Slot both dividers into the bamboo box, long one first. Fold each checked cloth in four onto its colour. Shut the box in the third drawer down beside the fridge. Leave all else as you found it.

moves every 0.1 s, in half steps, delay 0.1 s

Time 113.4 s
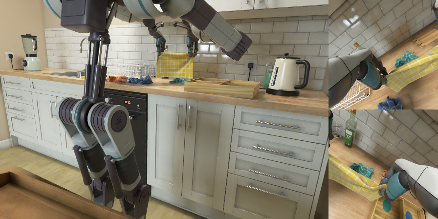C515 R549500625500600500548500588000t522542653i530559654m505557652e585489506 L496501652500600500452500412000t522452652i533433654m506437653e373414606

hold
hold
hold
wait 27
R500504500 L500502500
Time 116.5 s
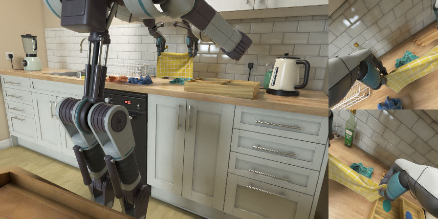C515 R549500625500600500548500588000t522542653i530559654m505557652e585489506 L496501653500600500452500412000t522452652i533433654m506437653e373414606

R500512500 L500506500
R499522498 L500512500
R499528498 L499516498
R499532498 L499520498
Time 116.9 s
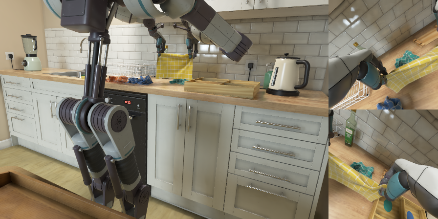C515 R549503625500600500548500588000t522542653i530559654m505557652e585490505 L496503653500600500452500412000t522452652i533433654m506437653e373414606

R499534498e501510488 L499520498
R497534495 L497520495
R495530491 L495520491
R493530486 L493524486
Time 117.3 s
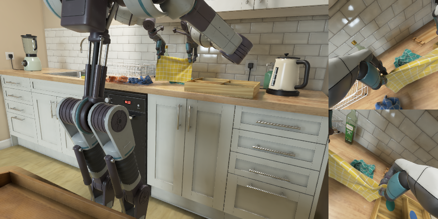C515 R548510624500600500548500588000t522542653i530559654m505557652e585493503 L495507652500600500452500412000t522452652i533433654m506437653e374416607

R491526482 L491522482e493504499
R489524479 L487520480e490502498
R488522477 L488522477e488506499
R485524476 L487526475e488512499
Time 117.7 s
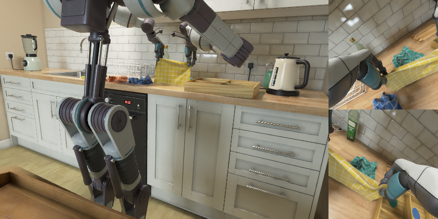C515 R546516620500600500548500588000t522542653i530559654m505557652e585496499 L493512648500600500452500412000t522452652i533433654m506437653e372418607

R486524478 L488522477e488510499
R486522478 L487522480e488510499
R488528477 L486528478e489514501
R489524479 L489526479e488512499
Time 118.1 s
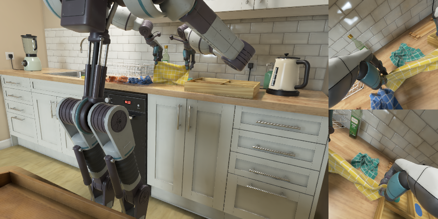C515 R543521615500600500548500588000t522542653i530559654m505557652e585500495 L490517642500600500452500412000t522452652i533433654m506437653e370420607

R489524479 L489526479e493512499
R487526480 L489528479e493512499
R486530478 L486530478498500501500e491514500
R489526479 L487526480e491514500
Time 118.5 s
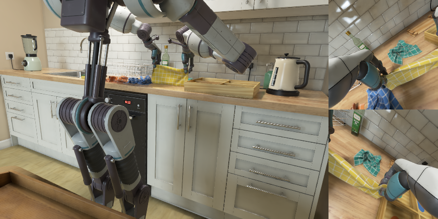C515 R541527611500600500548500588000t522542653i530559654m505557652e585503491 L488523638500600500452500412000t522452652i533433654m506437653e368423607

R489526479 L489526479e491514500
R489526479 L490526480e491514500
R489526479 L489528479e491514500
R489528479 L487528480e493514499
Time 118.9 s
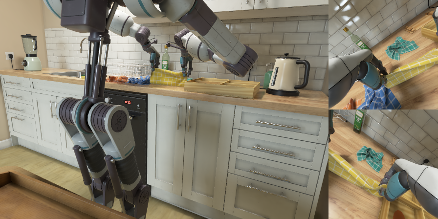C515 R538532606500600500548499588000t522542653i530559654m505557652e585506487 L485528633500600500452500412000t522452652i533433654m506437653e366426607

R487528480 L487526480e493514499
R488524481 L489524479e496514500
R490524480 L490526480e496514500
R493516486 L494518488e496510500
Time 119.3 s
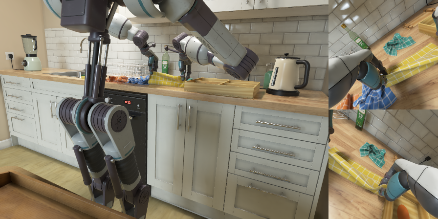C515 R536539601500600500548500588000t522542653i530559654m505557652e585509482 L483535628500600500452500412000t522452652i533433654m506437653e364430607

R495510491 L495510491e497506499
L497508495e498504501
hold
hold
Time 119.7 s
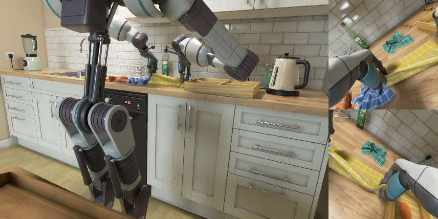C515 R535540600500600500548500588000t522542653i530559654m505557652e585510481 L482536627500600500452500412000t522452652i533433654m506437653e364431607

hold
R500500500
hold
hold
R499502498 L500504500
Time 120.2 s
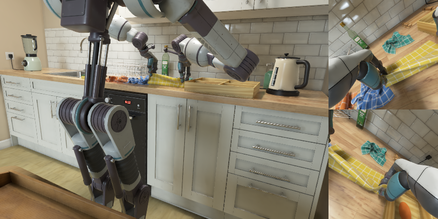C515 R535540600500600500548500588000t522542653i530559654m505557652e585510481 L482536627500600500452500412000t522452652i533433654m506437653e364431607

R497506495 L499510498
R496510493 L499516498
R497508495502500499500 L500518500
R498508496 L503518505
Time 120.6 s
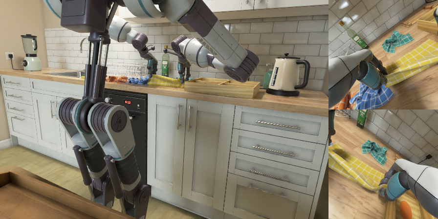C515 R534541599500600500548500588000t522542653i530559654m505557652e585511481 L482539627500600500452500412000t522452652i533433654m506437653e364432607

R501508502 L505516509
R504506507 L507514514
R505504511 L511512517e515500503
R507504510 L511512517e516500505
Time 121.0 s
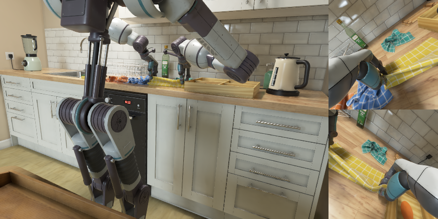C515 R535543600501600501548499588000t522542653i530559654m505557652e585511480 L483542629500600500452500412000t522452652i533433654m506437653e366435608

R506504508 L509510518e513504504
R505506506 L507514514e511508503
R504502507 L509508513e510504502
R501508502 L504514507e508506503
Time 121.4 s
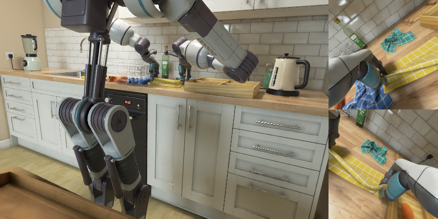C515 R536543602501600501548499588000t522542653i530559654m505557652e584511481 L485544633500600500452500412000t522452652i533433654m506437653e369435608

R497516495 L498518496
R495516491 L494516492502500499500
R495512489 L495512489
R494514488 L493516486
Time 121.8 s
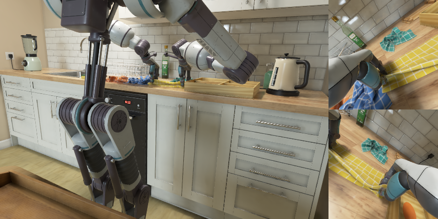C515 R536546601501600501548499588000t522542653i530559654m505557652e584512480 L485548632500600500452500412000t522452652i533433654m506437653e370437609

R495514489 L494514488
R496510493 L496508493
R498506496 L498504496
R499502498
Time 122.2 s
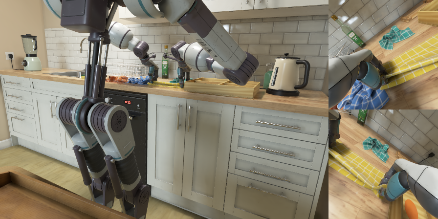C515 R535549599501600501548499588000t522542653i530559654m505557652e584514478 L484550630500600500452501412000t522452652i533433654m506437653e369439609

hold
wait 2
R500506500 L500506500
R500508500 L500508500
hold
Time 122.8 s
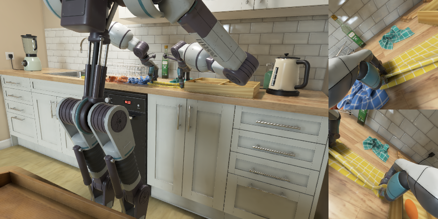C515 R534549598501600501548499588000t522542653i530559654m505557652e583514478 L484550630500600500452500412000t522452652i533433654m506437652e369439609

hold
hold
R502506504t502522493i499487495m501499499 L502506504t502480492i497514494m500502498
R504506507t500504498i500510502m500514502 L503506505t500498498i498498499m500489501
R505504506t499483501i500528502m500528503 L504506507t499520501i499484500m500474502
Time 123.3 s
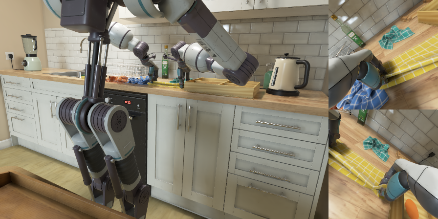C515 R534549599500600501548499588000t522542653i530560654m506558653e583514478 L484550630500600500452500412000t522451652i532433654m506436652e369440609

R506504508t499475501i499533501m500531502 L503504510t500528502i498478501m500479502
R506506508t500473501i499531500m501525500 L503502510t500526502i498477501m500482501
R506506508t500488500i499526498m501523499 L504504507t500519501i498477500m500483501
R506506508t500498500i499519497m500518499e504494503 L504504507t500513500i499482499m500485501
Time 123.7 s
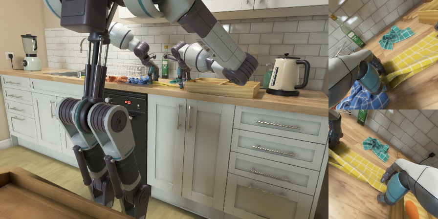C515 R535549600501600501548499588048t521521653i530589655m506589654e583514478 L485551631500600500452500412038t522473653i530414655m506414654e370440609

R506504508i499513497m500513499 L501504506t500511500i499487499m500489501
R506504508i500505499m500506500 L502504508
R504504507t500504500i501494502m500501501 L502504508t499499500i501499500m500495500
R505504509t501505500i501490503m500498501 L502504508t500485499i501508501m500502500
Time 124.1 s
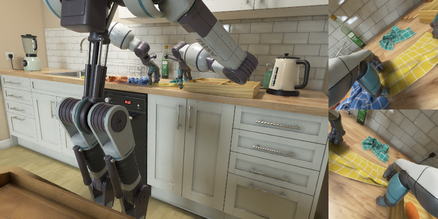C515 R536549601500600501548499588072t521515653i529608652m506607653e584513479 L485551632500600500452500412064t522483653i529396654m506401654e370440609

R505504509t501505500m499497501 L504504507t501474496i501516500m500507499e507494501
R505504509i500493501m499496501 L504504507t502469494i500520499m500511499
R504506507t500501500i500495500m499496501 L503504505i500515498m500509499
R503506505t500499500i500496500m500496501 L503502505t500492499i500507499m500507500
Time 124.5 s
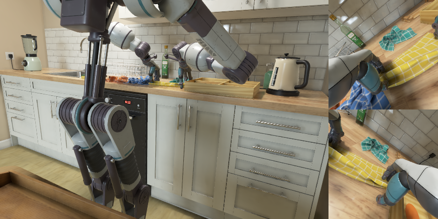C515 R537549603501600501548499588060t522520653i530599655m506603654e583513480 L486551634500600500452501412030t523459650i530410654m506407653e372439609

R503506505m500497501 L503502505t499504502i500501500
R504506507m500497500 L504502507t499507504i500498501
R504506507i501500500 L504502507t499507503i500497501m500501501
R504506507t500499499m500499500 L504502507t499505502
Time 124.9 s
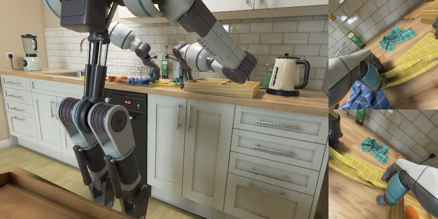C515 R537549604501600501548498588056t522519653i529594654m506597654e583512481 L486551635500600500452501412020t522456651i530416653m506415653e372439609

R505506509i501503501 Lt500503501i500498501m500501501
R505506509m500500501 Lt500503501i500498501
R504506507i500504501 Lt500503501
R503506505t500500501i500504500
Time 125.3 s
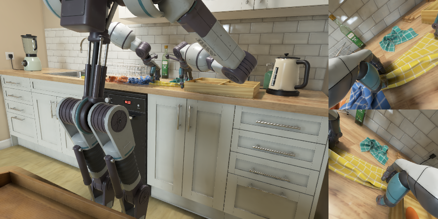C515 R538549605501600502548498588057t522518653i530594655m506596654e583512481 L487551636500600500452501412024t522460652i530414654m506416654e373439609

Ri500504500m500501500
Ri500504499
Rt500501500i500504500m500502500 Lt500502500
Li500498500
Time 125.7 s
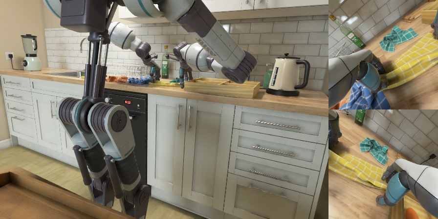C515 R538549606501600502548498588058t522518653i530597654m506596654e583512482 L487551636500600500452501412026t522461652i530414654m506416654e373439609

R501500502 L501502502t500503500i500499500
R501496502 Lt500504501i500502501
R501484502m500501500 L500498500t500505501i500503501m500501501
R501474502498500501500i500499500 L500496500t500499500i500499500m500500501
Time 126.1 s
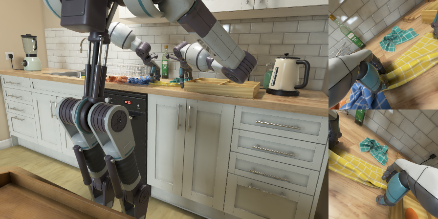C515 R538548606501600501548499588059t522519653i530599655m506598655e583512482 L487550636500600500452500412028t521464653i530415655m506416654e373439609

R500470500i500498500 L500494500t500493499i500502499m500502500
R497474499m500499500 L500494500
R500480500 Lt500504500i500502500m500500499
R500486500 L500498500m500499500
